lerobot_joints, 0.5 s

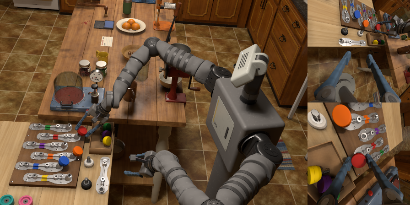R joints 102 48 -130 98 66 -50 -164, 669 -334 19, 58 -6 -81, 75 -33 57, 46. L joints 103 42 -115 129 -141 42 78, 485 10 122, 40 -58 -70, -45 -80 40, 53. Camera 712 994 1346, -22 -73 -65, -97 21 9
{"right_j1.pos": 102.2, "right_j2.pos": 48.4, "right_j3.pos": -129.7, "right_j4.pos": 97.7, "right_j5.pos": 65.8, "right_j6.pos": -49.9, "right_j7.pos": -163.6, "right_grip.pos": 37, "left_j1.pos": 102.7, "left_j2.pos": 42.1, "left_j3.pos": -115.4, "left_j4.pos": 128.9, "left_j5.pos": -141.3, "left_j6.pos": 41.6, "left_j7.pos": 77.6, "left_grip.pos": 43}

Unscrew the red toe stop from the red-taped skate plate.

{"right_j1.pos": 99.0, "right_j2.pos": 49.8, "right_j3.pos": -124.8, "right_j4.pos": 98.7, "right_j5.pos": 63.7, "right_j6.pos": -54.0, "right_j7.pos": -135.9, "right_grip.pos": 45, "left_j1.pos": 102.7, "left_j2.pos": 42.2, "left_j3.pos": -115.4, "left_j4.pos": 128.9, "left_j5.pos": -141.2, "left_j6.pos": 41.5, "left_j7.pos": 77.6, "left_grip.pos": 43}
